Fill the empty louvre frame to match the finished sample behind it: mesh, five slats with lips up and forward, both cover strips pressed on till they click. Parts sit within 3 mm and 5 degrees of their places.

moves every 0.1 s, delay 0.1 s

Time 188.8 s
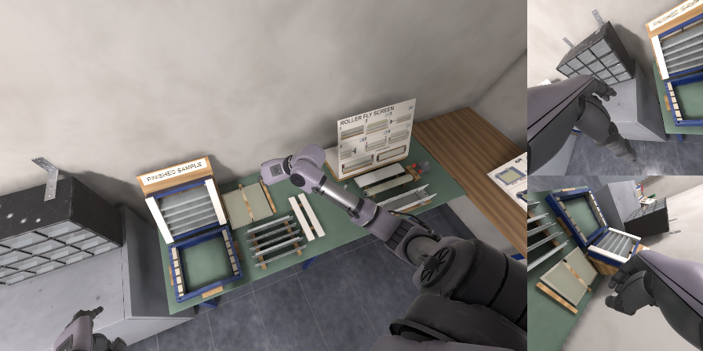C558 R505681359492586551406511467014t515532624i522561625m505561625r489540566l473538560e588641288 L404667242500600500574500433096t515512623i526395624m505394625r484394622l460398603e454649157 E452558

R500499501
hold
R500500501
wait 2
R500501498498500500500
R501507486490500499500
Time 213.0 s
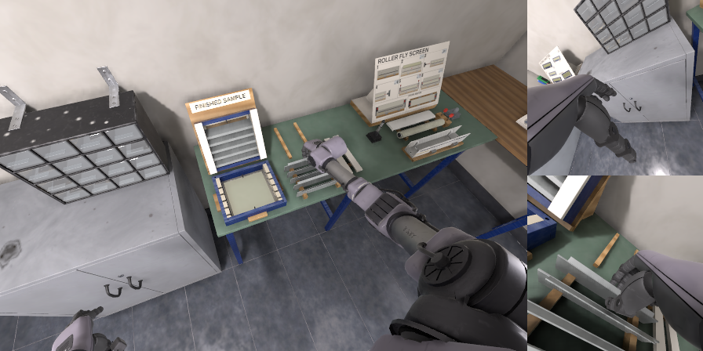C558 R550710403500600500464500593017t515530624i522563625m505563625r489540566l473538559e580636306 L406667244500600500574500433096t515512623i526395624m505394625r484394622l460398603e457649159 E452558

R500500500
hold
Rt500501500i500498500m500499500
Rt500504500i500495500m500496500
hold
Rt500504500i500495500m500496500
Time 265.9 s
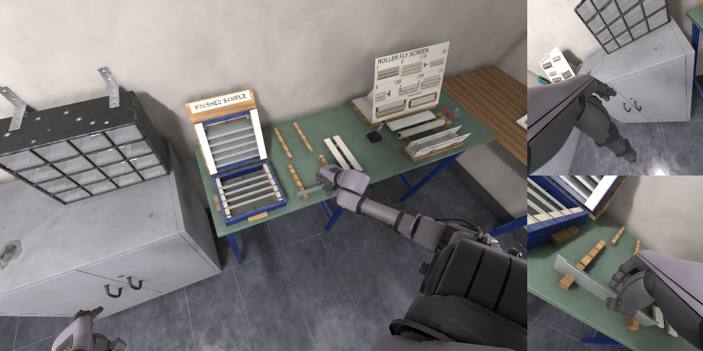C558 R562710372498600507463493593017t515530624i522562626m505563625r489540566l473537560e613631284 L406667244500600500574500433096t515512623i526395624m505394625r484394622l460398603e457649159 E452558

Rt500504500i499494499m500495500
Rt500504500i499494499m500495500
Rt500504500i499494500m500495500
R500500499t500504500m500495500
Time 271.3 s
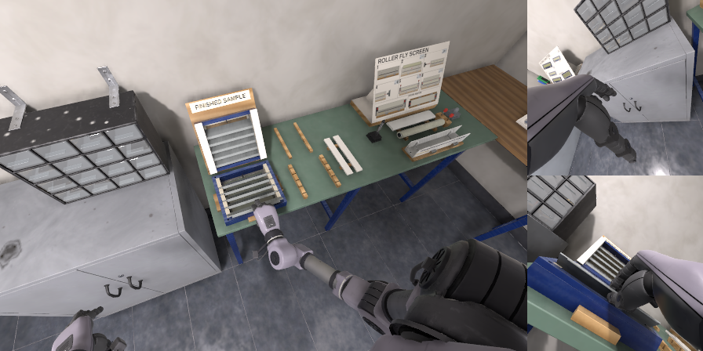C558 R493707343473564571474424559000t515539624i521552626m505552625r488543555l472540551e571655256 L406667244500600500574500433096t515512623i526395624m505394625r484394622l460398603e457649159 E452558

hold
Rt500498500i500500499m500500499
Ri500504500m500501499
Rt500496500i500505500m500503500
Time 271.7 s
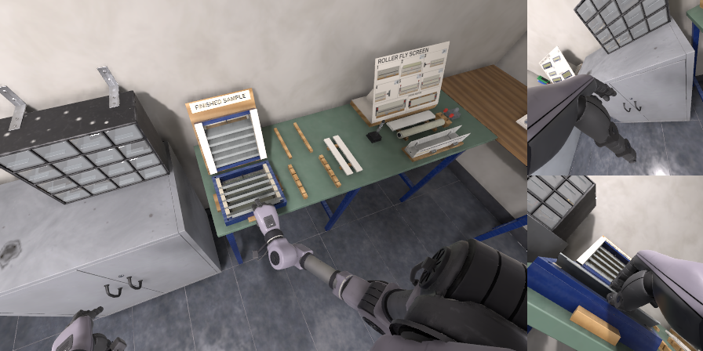C558 R493707343473564572474424559000t515538624i521553626m505553625r488543555l472540551e571655256 L406667244500600500574500433096t515512623i526395624m505394625r484394622l460398603e457649159 E452558

Rt500491500i501509499m500508500r500499503l500499502
Rt499487501i502516498m500509501r500497506l500499504
Rt499486501i501513497r500497507l500499504
Rt499485502i501505499r500498506l500499505
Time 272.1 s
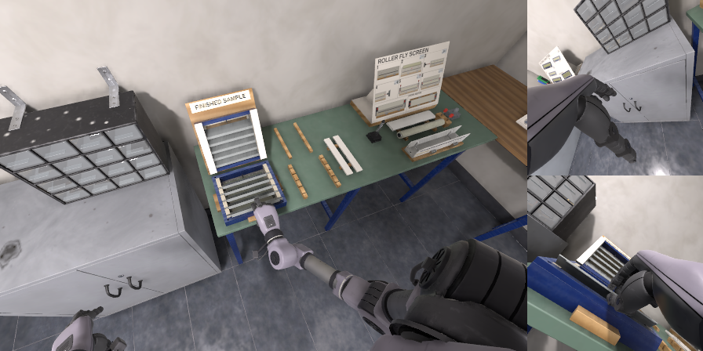C558 R493706343473564572474423559008t516536622i522560626m505560625r488542558l472539553e571655256 L406667244500600500574500433096t515512623i526395624m505394625r484394622l460398603e457649159 E452558

Rt499485503i500498501m500501500r500500505l500499504
Rt499484503l500499504
Rt499483503
Rt499483503r500500501
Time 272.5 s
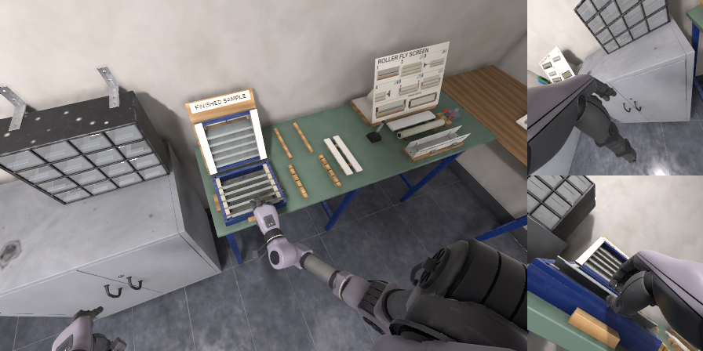C558 R493706344473564572474423559016t516533622i522565625m505563625r489540565l473538558e571655256 L406667244500600500574500433096t515512623i526395624m505394625r484394622l460398603e457649159 E452558

R501502496t499482503
R503500494499500500500t498481503
R506497494498501500500t498481503
R511494496496504499500
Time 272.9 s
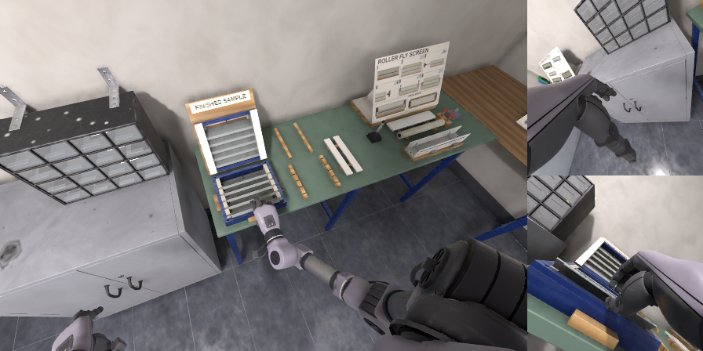C558 R493705343473564572475423559019t516529624i522564626m505563625r489540566l473538559e572655255 L406667244500600500574500433096t515512623i526395624m505394625r484394622l460398603e457649159 E452558

R519491502492509499500
R526489509489513499500t499497500
R532486518486518499500t501511499
R538487523483522499500t501515499
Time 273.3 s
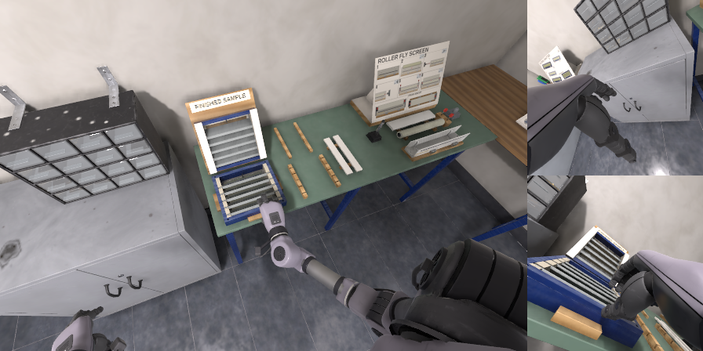C558 R501701344481572566481431570034t514514626i522564626m505563625r489540566l473538559e575654250 L406667243500600500574500433096t515512623i526395624m505394625r484394622l460398603e457649159 E452558

R541489525482523499500t501512499
R541490525482523499500
R542491525481523500500t500503499
R543493526482523502500
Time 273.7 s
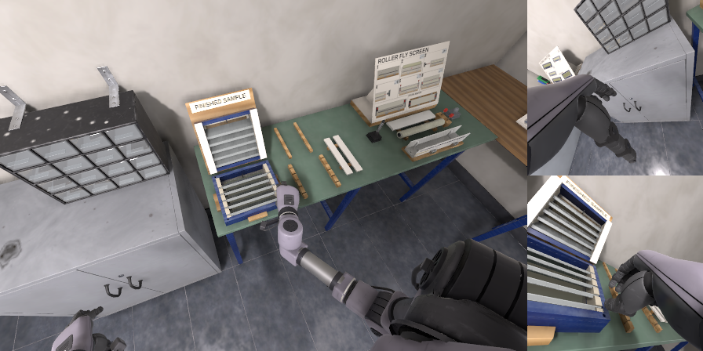C558 R519697354500588548507452588020t515529625i522564626m505563625r489540566l473538559e574654252 L406667243500600500574500433096t515512623i526395624m505394625r484394622l460398603e457649159 E452558

R546495527483524503500
R548496529484525505500
R548498529485525506500
R549499529486525506500
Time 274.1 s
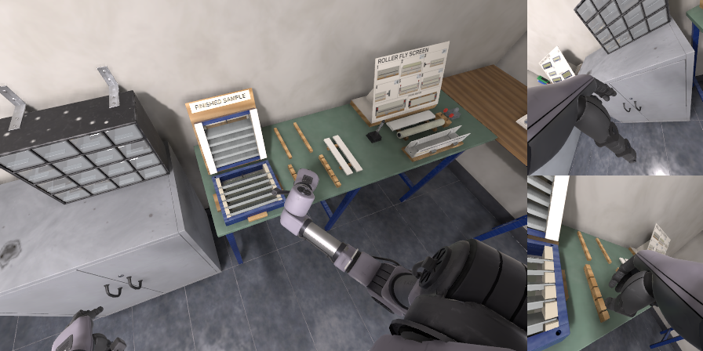C558 R539696364506597522540478589018t515530624i522564626m505563625r489540566l473538559e579652269 L406667244500600500574500433096t515512623i526395624m505394625r484394622l460398603e457649159 E452558

R547500527488523505500
R545501526491523503500
R543504524495522501500
R539506522498520500500
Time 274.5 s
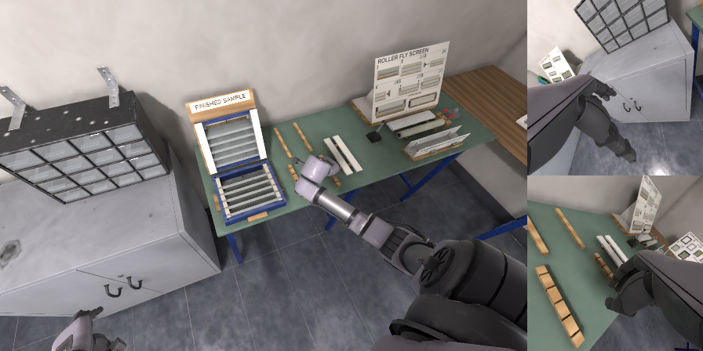C558 R559697375501600503570497571018t515530624i522564626m505563625r489540566l473538559e588643288 L406667244500600500574500433096t515512623i526395624m505394625r484394622l460398603e457649159 E452558

R537507520500519499500
R537508520501518498500
R532507517501516498500
R527506514501514498500
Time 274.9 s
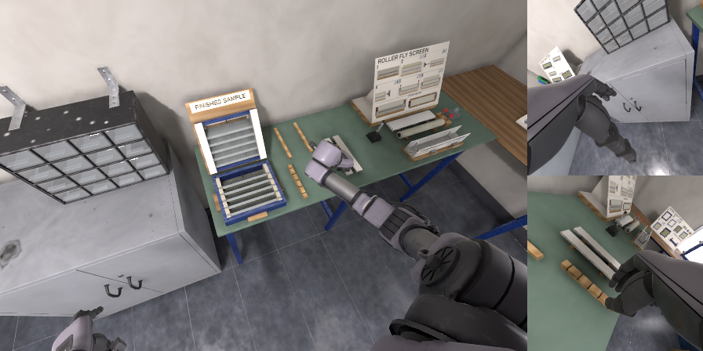C558 R576700385502600501588498548018t515530624i522564626m505563625r489540566l473538559e588638298 L406667244500600500574500433096t515512623i526395624m505394625r484394622l460398603e457649159 E452558

R519505510501510499500
R512503506501506499500
R506501503500503499500
hold
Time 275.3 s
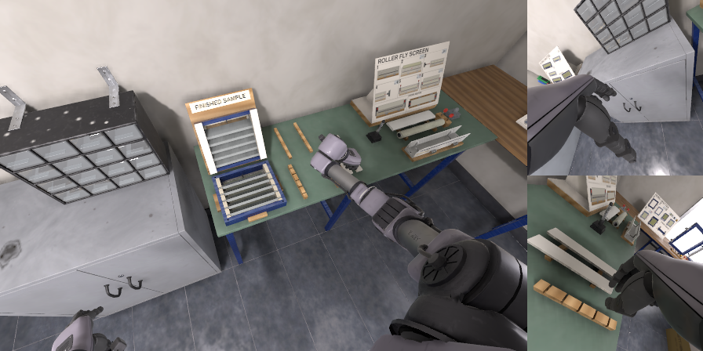C558 R585702389504600501594496533018t515530624i522564626m505563625r489540566l473538559e584636303 L406667244500600500574500433096t515512623i526395624m505394625r484394622l460398603e457649159 E452558

hold
hold
B500499500
B500491501
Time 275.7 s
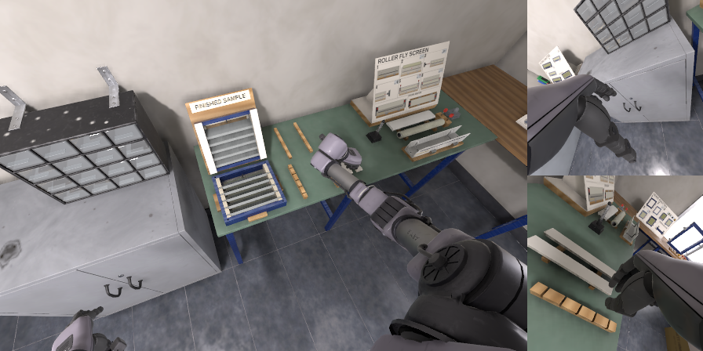C558 R585702390504600501595496532018t515530624i522564626m505563625r489540566l473538559e583636304 L406667244500600500574500433096t515512623i526395624m505394625r484394622l460398603e457649159 E452558

B501476504
B502461506
B503451508
B503448508
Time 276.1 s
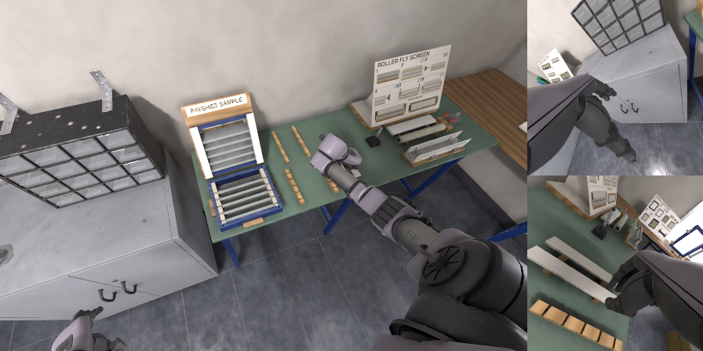C558 R587702391504600501595496532018t515530624i522564626m505563625r489540566l473538559e584636302 L408667244500600500575500433096t515512623i526395624m505394625r484394622l460398603e458649158 E452558

B502451508
B502462506
B501476504
B501492501
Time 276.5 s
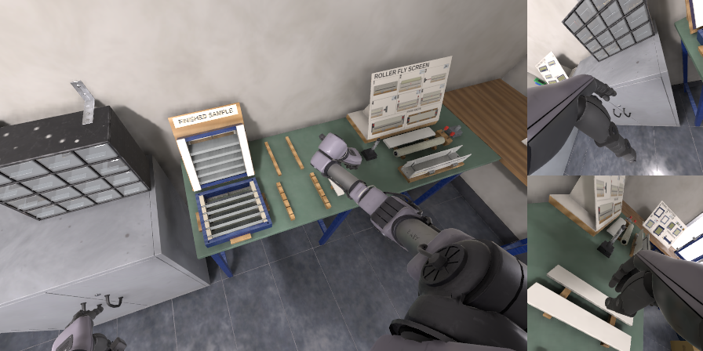C558 R585703389504600501595496532018t515530624i522564626m505563625r489540566l473538559e582637301 L406669242500600500574500433096t515512623i526395624m505394625r484394622l460398603e455651157 E452558

hold
hold
hold
hold
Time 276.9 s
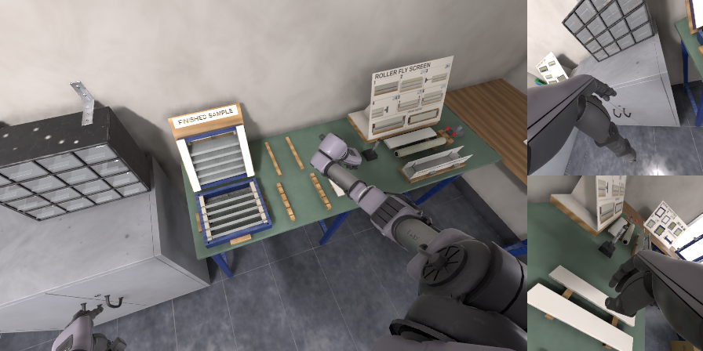C558 R586702391504600501595496532018t515530624i522564626m505563625r489540566l473538559e584636305 L407667244500600500575500433096t515512623i526395624m505394625r484394622l460398603e458649160 E452558

hold
hold
R500502500t500497500i500502500m500503500
R500504500t500494500i501506500m500506500
R501506500t500491500i501509500m500509500
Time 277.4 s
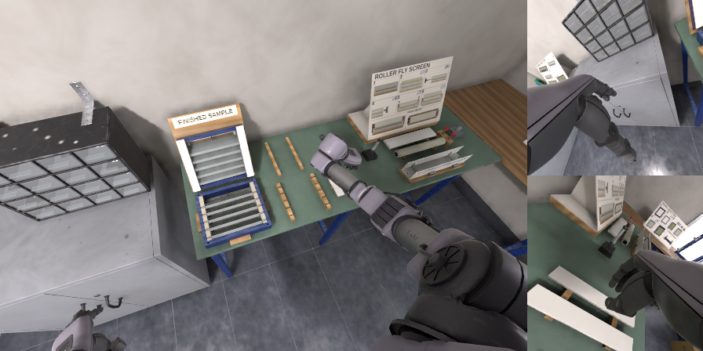C558 R586702391504600501595496532019t515530624i522564626m505564625r489540566l473538559e584636305 L407667244500600500575500433096t515512623i526395624m505394625r484394622l460398603e458649160 E452558

R501508500
R501510500
R501511500
R501511501
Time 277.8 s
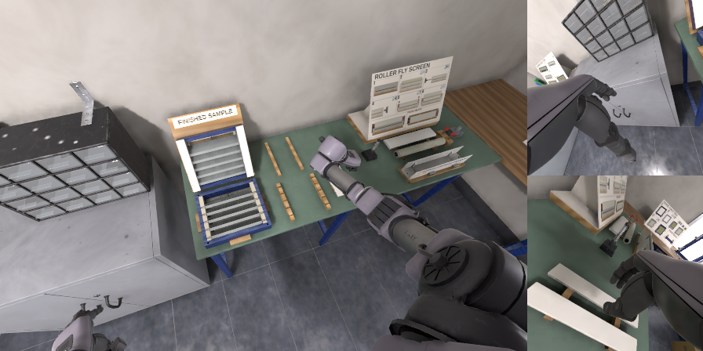C558 R586705391504600501595496532036t515521624i523573626m505572625r489540566l473538559e581637305 L407667244500600500575500433096t515512623i526395624m505394625r484394622l460398603e458649160 E452558

R501511501
R501511501
R501511500501500500500
R500511500
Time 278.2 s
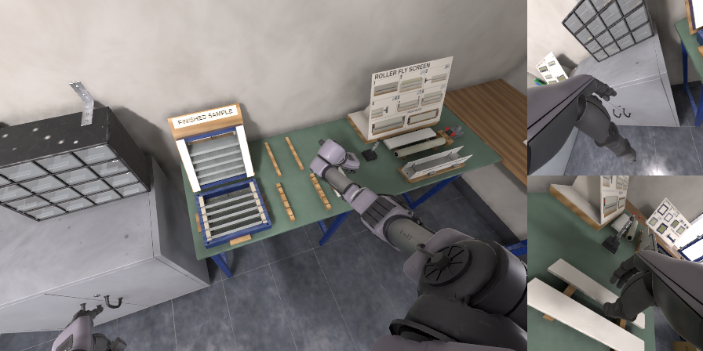C558 R587710391504600501595496532037t515521624i523573626m505573625r489540566l473538559e577637306 L407667244500600500575500433096t515512623i526395624m505394625r484394622l460398603e458649160 E452558

R500510500
R500507500
R500505500
hold
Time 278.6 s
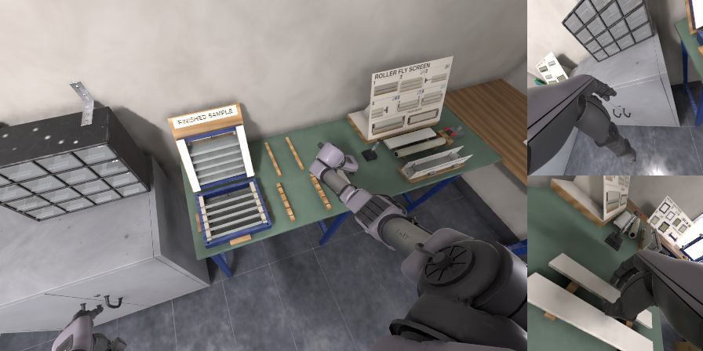C558 R587715391504600501595496532037t515521624i523573626m505573625r489540566l473538559e574637306 L407667244500600500575500433096t515512623i526395624m505394625r484394622l460398603e458649160 E452558

hold
R500500500
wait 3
Rt500503500i500496500m500496500
Rt500505500i499494500m500495500
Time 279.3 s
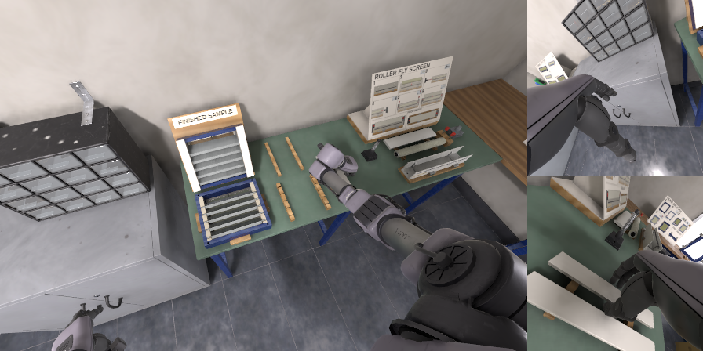C558 R587715391504600502595496532037t515521624i523573626m505573625r489540566l473538559e574638307 L407667244500600500575500433096t515512623i526395624m505394625r484394622l460398603e458649160 E452558

Rm500495500
Rt500504500i499494500m500495500
Rt500499500i499494500m500495500
Rt501504499i500497499m500498499
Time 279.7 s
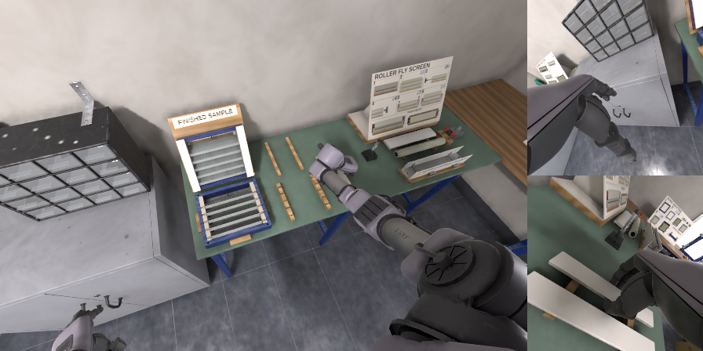C558 R587715391504600502595496532027t515524624i522567626m505567626r489540566l473538559e574638307 L407667244500600500575500433096t515512623i526395624m505394625r484394622l460398603e458649160 E452558

Rt502516496i499493497m500494497r500500498l500500498
Rt503528491i499490496m500491495r500500497
R500498500t503529490i499487496m500489495l500500497
R500494500i499486496m500488495r500500497
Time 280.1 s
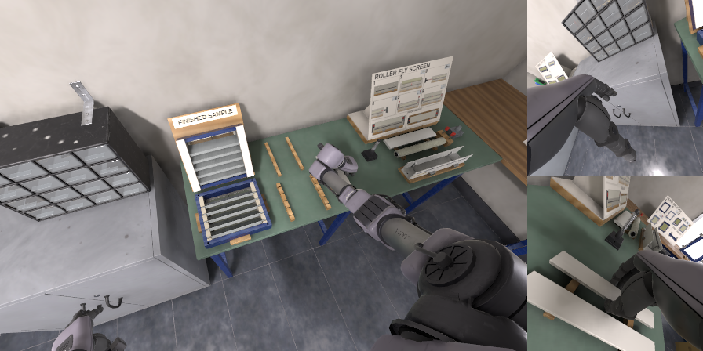C558 R587715391504600501595496532024t515526624i522566625m505566625r489540564l473538558e574638307 L407667244500600500575500433096t515512623i526395624m505394625r484394622l460398603e458649160 E452558

R500487500t503527491r500500497l500500498
R499481500l500500498
R494477498r500500497l500500498
R485477493
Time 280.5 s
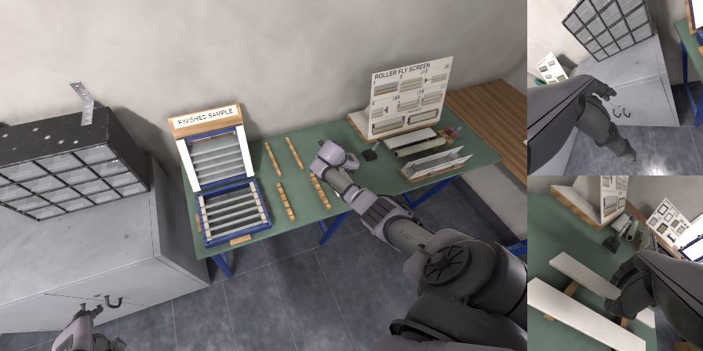C558 R586709391504600502594495532024t515527624i522566625m505566625r489540561l473538555e578637305 L407667244500600500575500433096t515512623i526395624m505394625r484394622l460398603e458649160 E452558

R473480488r500501497l500501498
R462484484
R454489481499500500500
R448491478r500501499l500501498
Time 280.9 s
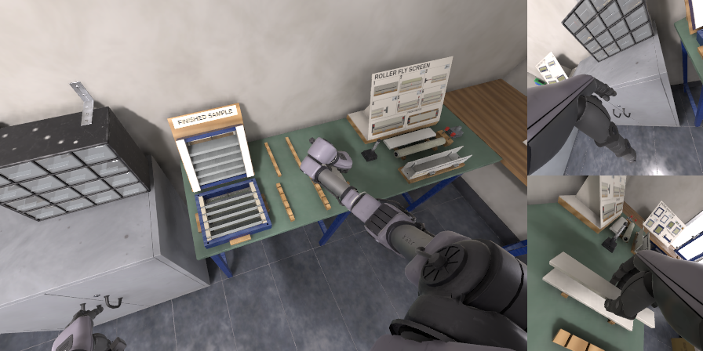C558 R573701385504600502594495533024t515527624i522566625m505566625r488541557l473539553e580639302 L407667244500600500575500433096t515512623i526395624m505394625r484394622l460398603e458649160 E452558

R445493477
R446495477
R446498477t502527491r500501499l500501499
R446500477
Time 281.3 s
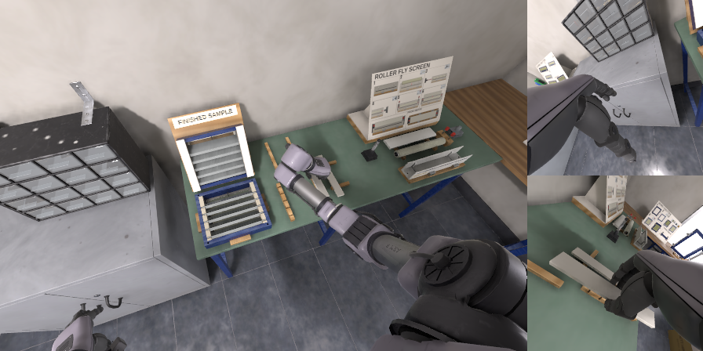C558 R550698375504600501594496533024t515527624i522566625m505566625r488542557l472540551e567645296 L407667244500600500575500433096t515512623i526395624m505394625r484394622l460398603e458649160 E452558

R447502477
R445504476
R446504477
R448504478
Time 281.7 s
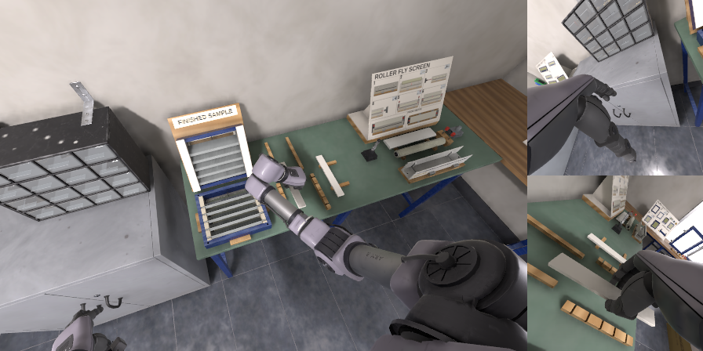C558 R526699364504600501594496533024t514527624i522566625m505566625r488543556l472540551e548648288 L407667244500600500575500433096t515512623i526395624m505394625r484394622l460398603e458649160 E452558

R453505480
R459506483
R467506486
R475507489
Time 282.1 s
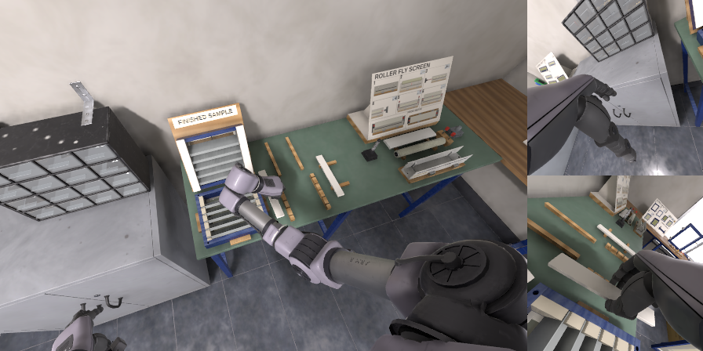C558 R506701356504600501594496533024t514527624i522566625m505566625r488543556l472540551e531645283 L407667244500600500575500433096t515512623i526395624m505394625r484394622l460398603e458649160 E452558

R480508491
R484507493t504527491
R488505495
R491503496
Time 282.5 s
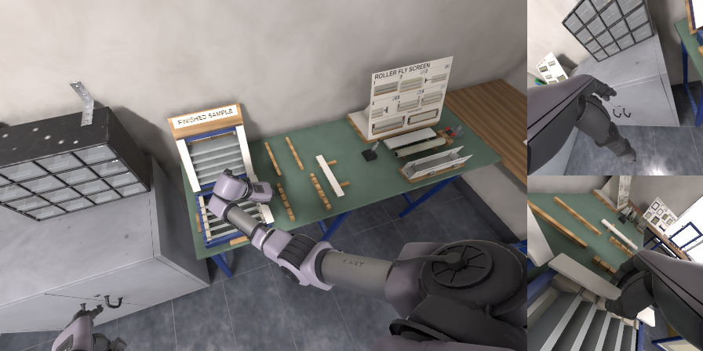C558 R498704352504600501594496532024t514527624i522566625m505566625r488543556l472540551e524642282 L407667244500600500575500433096t515512623i526395624m505394625r484394622l460398603e458649160 E452558

R495502498
hold
hold
hold
hold
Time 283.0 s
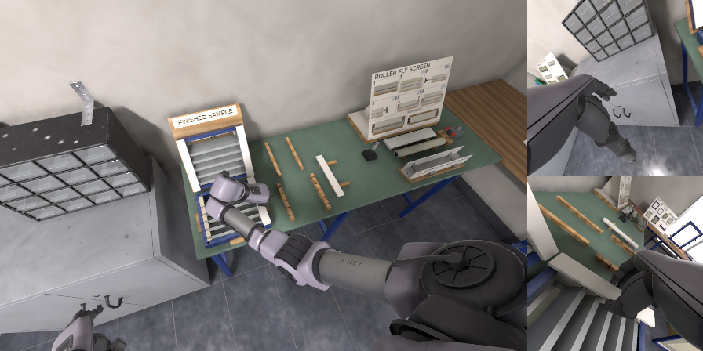C558 R496705352504600501594496533024t514527624i522566625m505566625r488543556l472540551e522641282 L407667244500600500575500433096t515512623i526395624m505394625r484394622l460398603e458649160 E452558

hold
R501502500501501501500
R501503500
R501504500501501501500
R501505501501501501500
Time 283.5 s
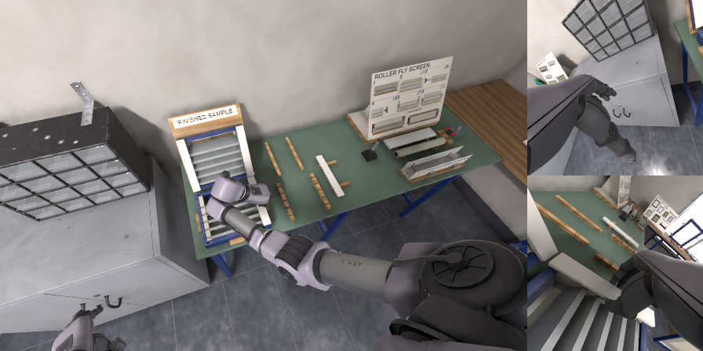C558 R496706352503600502595496532024t514527624i522566625m505566625r488543556l472540551e522641282 L407667244500600500575500433096t515512623i526395624m505394625r484394622l460398603e458649160 E452558

R502504501
R502502500
R503503500
R504503500
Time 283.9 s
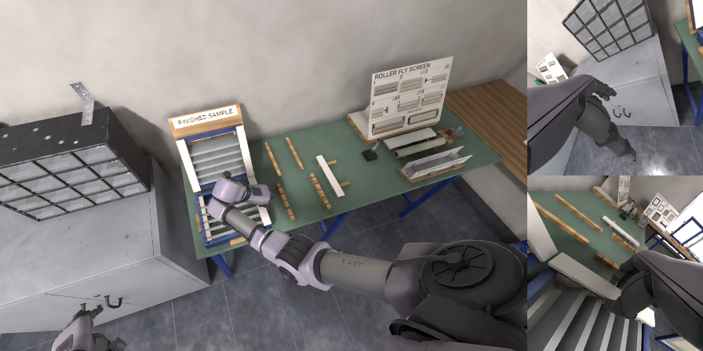C558 R497707352502600503595497531024t514526624i522565625m505566625r488543556l472540551e523642282 L407667244500600500575500433096t515512623i526395624m505394625r484394622l460398603e458649160 E452558

R503503500
R501502501
R500502501t505528490m500488496
R500502500
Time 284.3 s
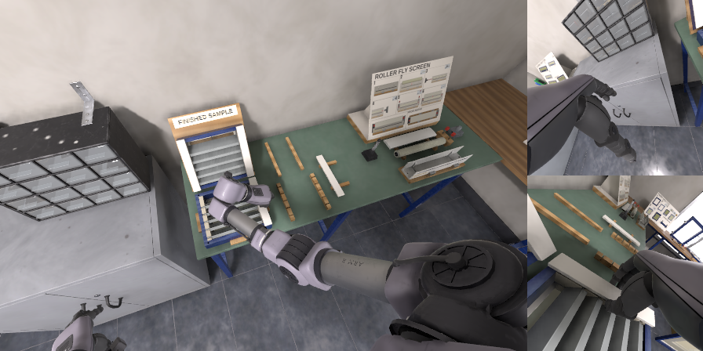C558 R498708352502600503595497531024t514526624i522565625m505566625r488543556l472540551e523642282 L407667244500600500575500433096t515512623i526395624m505394625r484394622l460398603e458649160 E452558

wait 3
Rt502514496i499493498m500494498
Rt499500500i500499500m500499500
Rt500499500i500501500m500501500
hold
Rt501500500i500501500m500501500
R500501500i500501500m500501500
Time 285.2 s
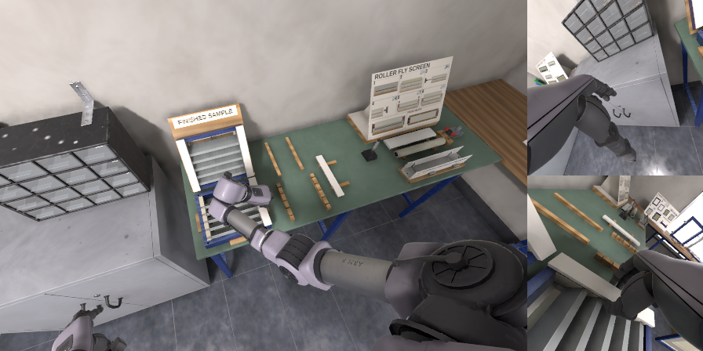C558 R497708352502600503595497531028t514524624i522567625m505567625r488543556l472540551e523642282 L407667244500600500575500433096t515512623i526395624m505394625r484394622l460398603e458649160 E452558

Rt500496500i501506500m500505500
Rt500495500m500506500r500498505l500499504
Rt501496500m500504500r500499505
Rt501499500r500500506l500499504
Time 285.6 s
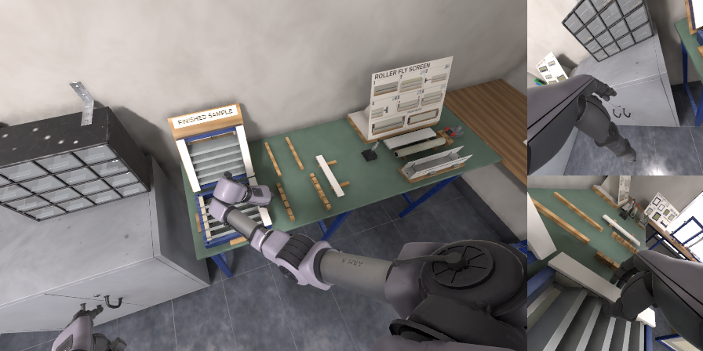C558 R498708352502600503595497531037t514520624i523572625m505572625r488541558l472540553e523642282 L407667244500600500575500433096t515512623i526395624m505394625r484394622l460398603e458649160 E452558

R500498500t500501500r500499505l500499504
R500496500r500499505l500499504
R501493500t500501500l500499504
R501490500
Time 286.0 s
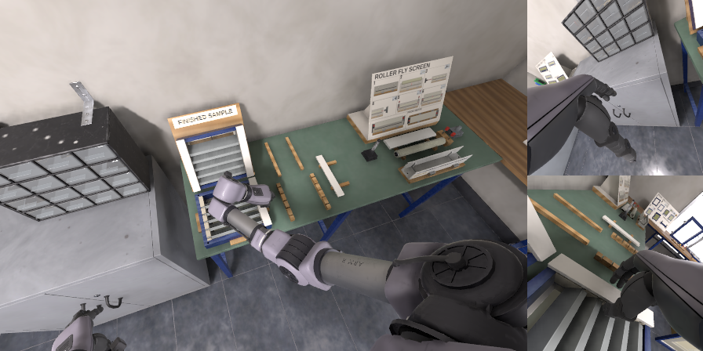C558 R498707352502600503595497531037t515520624i523573625m505573625r489540565l473538558e523642282 L407667244500600500575500433096t515512623i526395624m505394625r484394622l460398603e458649160 E452558

R504490502
R507493505
R509497507499500499500
R510501506499499499500
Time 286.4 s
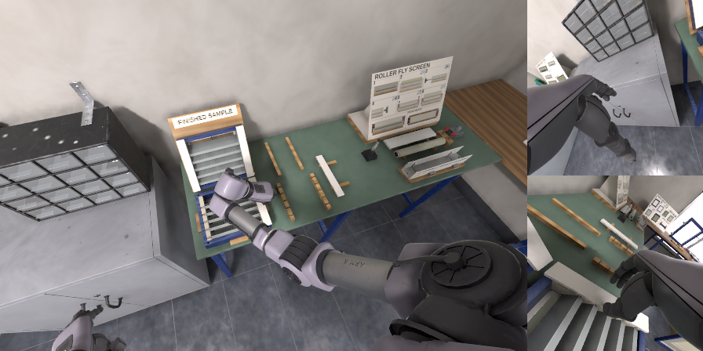C558 R500704353502600503595497531037t515520624i523573625m505573625r489541566l473538559e525643282 L407667244500600500575500433096t515512623i526395624m505394625r484394622l460398603e458649160 E452558

R508504505
R505506503500500499500
R502507501
R501510500
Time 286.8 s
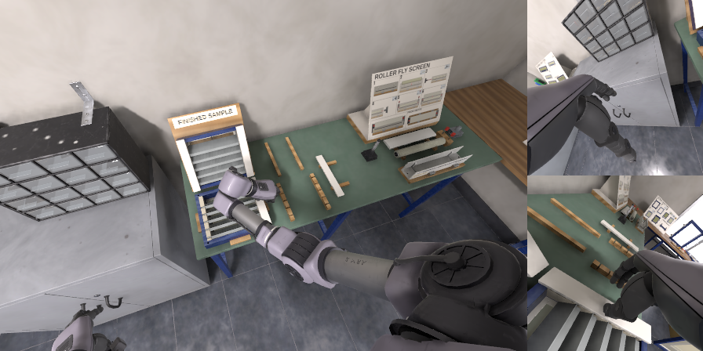C558 R502705356503600502595496532038t513520624i523573625m505573625r489541566l473538559e526643283 L407667244500600500575500433096t515512623i526395624m505394625r484394622l460398603e458649160 E452558

R502511498
R502512498t504501501
R503512497t506501501
Rt507501502
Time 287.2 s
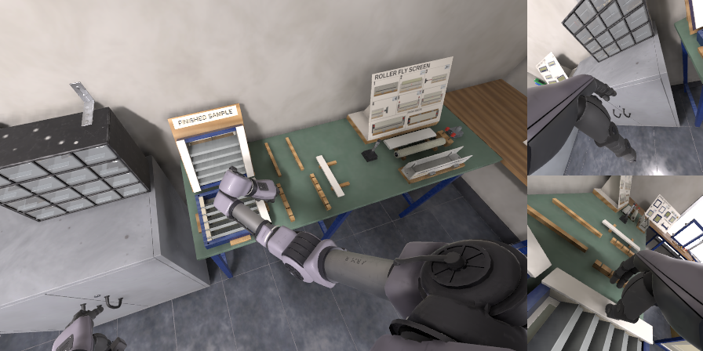C558 R502705356502600502595498532037t510520623i523573625m505573625r489541566l473538559e527643284 L407667244500600500575500433096t515512623i526395624m505394625r484394622l460398603e458649160 E452558

Rt508501502
Rt509501502
Rt510501502
Rt511501501
Rt511501501
Rt511501501
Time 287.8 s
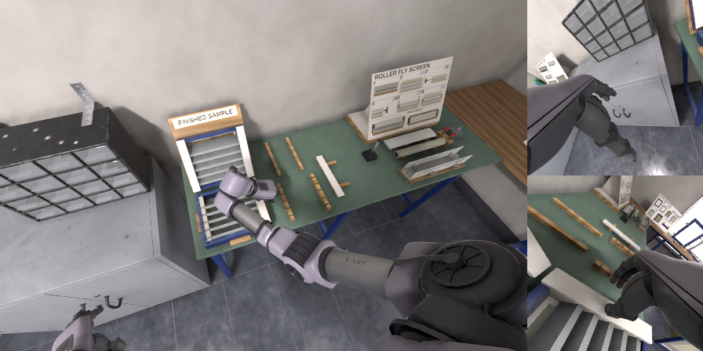C558 R502705356501600502595498532037t512521624i523573625m505573625r489541566l473538559e527643283 L407667244500600500575500433096t515512623i526395624m505394625r484394622l460398603e458649160 E452558

Rt512501501
R502511498
R502507498t513501501
R503501499
R503492501t511502500
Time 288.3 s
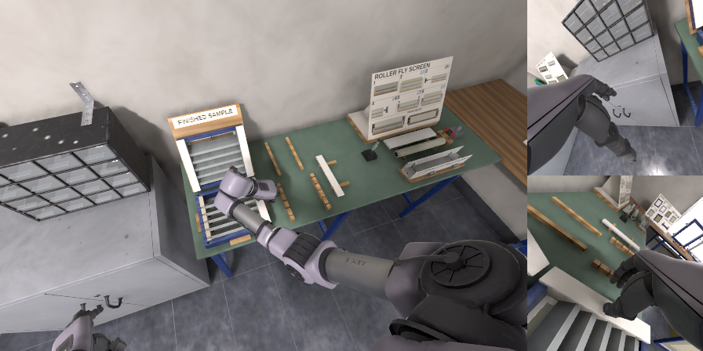C558 R502705355502600501595498532037t516520625i523573625m505573625r489541566l473538559e527643283 L407667244500600500575500433096t515512623i526395624m505394625r484394622l460398603e458649160 E452558

R507485504
R514482507t494500499
R525486512t491499499
R534493517
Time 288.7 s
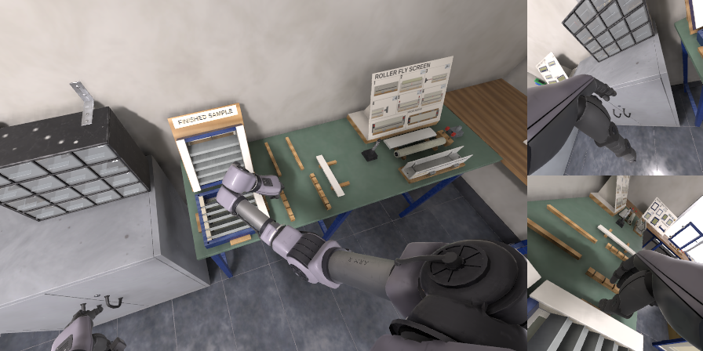C558 R507698358503600502595496532036t522522625i523573625m505573625r489541566l473538559e530644283 L407667244500600500575500433096t515512623i526395624m505394625r484394622l460398603e458649160 E452558

R542498520t496499500
R546500522499500500500
R547501523
R549502524t499500500
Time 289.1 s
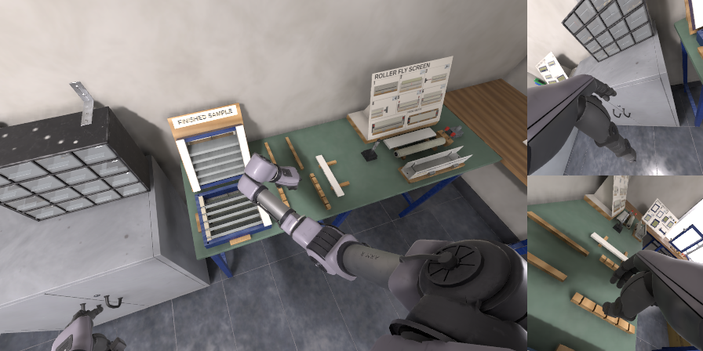C558 R526698366504600501595496531037t516521624i523573625m505573625r489541566l473538559e543646289 L407667244500600500575500433096t515512623i526395624m505394625r484394622l460398603e458649160 E452558

R549502524
R547502523500499499500
R547502523
R545503522500500500500
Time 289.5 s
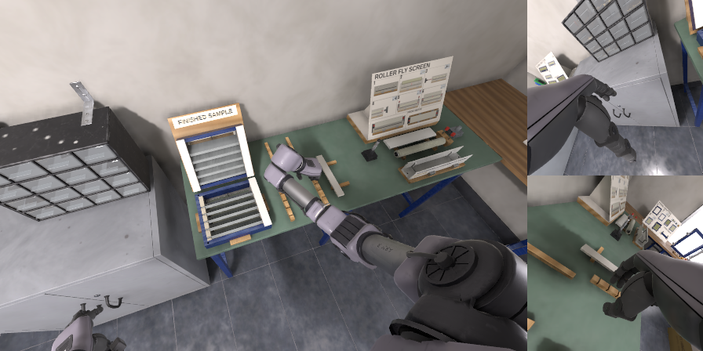C558 R547699377504600501595496532037t515521624i523573625m505573625r489541566l473538559e559645296 L407667244500600500575500433096t515512623i526395624m505394625r484394622l460398603e458649160 E452558

R543504521
R540505520
R534506516
R527507513
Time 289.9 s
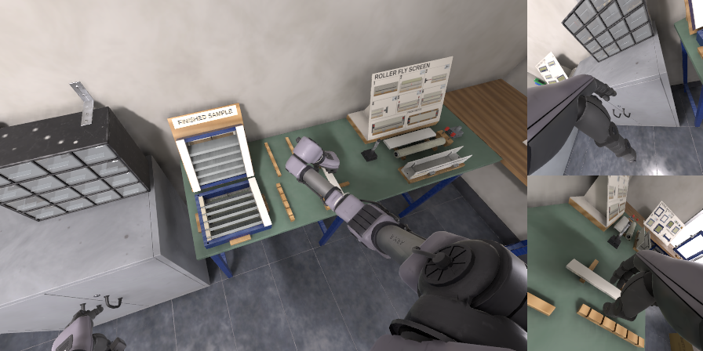C558 R565701386504600500595496532037t515521624i523573625m505573625r489541566l473538559e570641302 L407667244500600500575500433096t515512623i526395624m505394625r484394622l460398603e458649160 E452558

R519506509
R512504506
R507503503
hold
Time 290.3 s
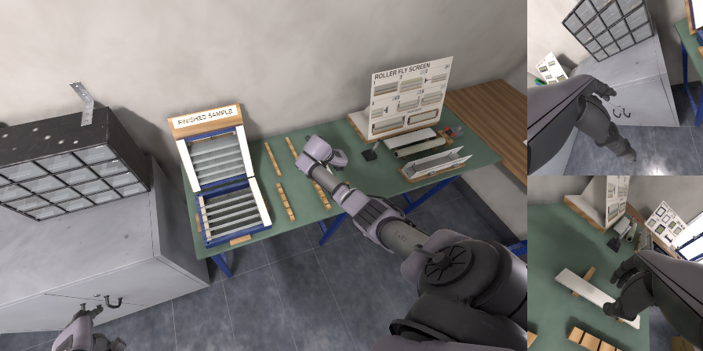C558 R573703390504600501595496532037t515521624i523573625m505573625r489541566l473538559e573639305 L407667244500600500575500433096t515512623i526395624m505394625r484394622l460398603e458649160 E452558

hold
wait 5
R499500500
hold
hold
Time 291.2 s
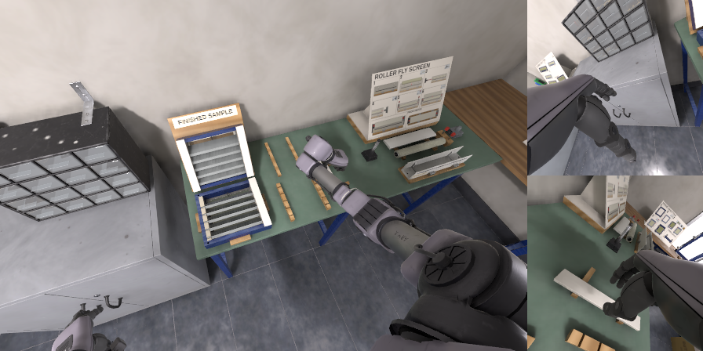C558 R573703390504600501595496532037t515521624i523573625m505573625r489541566l473538559e573639305 L407667244500600500575500433096t515512623i526395624m505394625r484394622l460398603e458649160 E452558

hold
R500503499
R500507500
R500512500
R500516500
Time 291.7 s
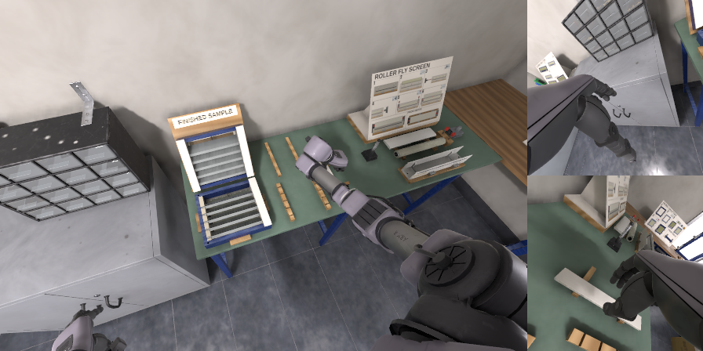C558 R573704390504600501595496532037t515521624i523573625m505573625r489541566l473538559e572639305 L407667244500600500575500433096t515512623i526395624m505394625r484394622l460398603e458649160 E452558

R500517500
R500517500
R500514500
R500511500501499500500
